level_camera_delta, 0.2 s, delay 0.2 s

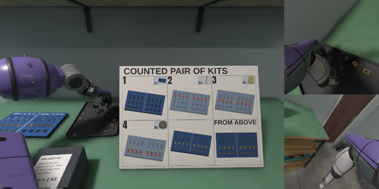R 424 130 -230, 12 98 12, 69 -17 70, 96, tips 15 -12 123, 21 106 124, 4 106 125, -13 107 122. L -168 338 514, 2 100 3, -45 3 -89, 13, tips 18 -27 106, 18 -66 108, 7 -43 74, -10 -41 66. Base. Head 45 27. Camera 369, 0 45 89, 100 0 0

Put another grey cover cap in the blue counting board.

R500500500t500500500i500500500m500500500r500500500 L502505498500500500501t500501500i500500500m500500499r500500500
